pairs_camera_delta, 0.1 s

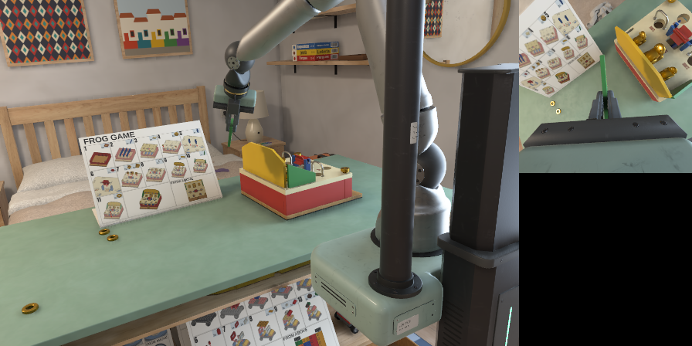R -81 -133 1153, -15 70 70, 99 13 8, 7. Base. Camera 502, -7 -95 -29

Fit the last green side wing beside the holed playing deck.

position x=+10 y=-17 z=+59 rotation rx=-7.8 ry=+11.1 rz=+6.3 grip=-7
